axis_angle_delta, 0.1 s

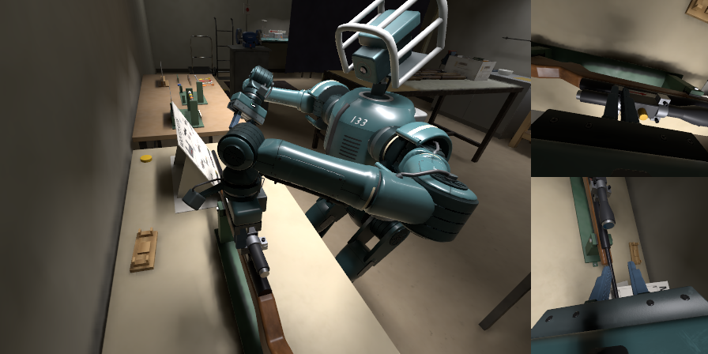R 448 -64 297, 51 51 -69, 81 -2 59, 30. L 524 274 236, 0 0 -100, -2 -100 0, 6. Base. Camera 622 625 629, -31 -77 -55, -94 33 7

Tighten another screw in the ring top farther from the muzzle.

right position: 0.0 0.0 0.0
left rotation: 0.00 0.00 -1.00 1.0; gripper: 0.0
base: 0.0 0.0 0.0
